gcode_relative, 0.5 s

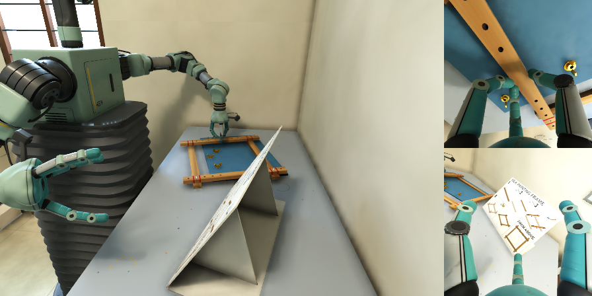R 294 -395 244, 86 50 -7, 50 -86 -4, 142, tips 0 -82 147, 71 41 147, -71 41 147. L 459 359 37, 3 -2 -100, 28 -96 3, 21, tips 0 27 147, 6 -13 141, -7 -13 141. Base. Camera 583 -795 500, -9 91 -41, 99 11 1

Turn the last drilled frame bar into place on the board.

T2 G91 G1 X0.6 Y-0.4 Z-1.7 A-0.2 B-0.4 C0.0 S6.4
T2 M100 (thumb) 0.0 19.1 10.0
T2 M100 (index) 8.0 -12.9 9.4
T2 M100 (middle) -7.9 -11.9 8.5
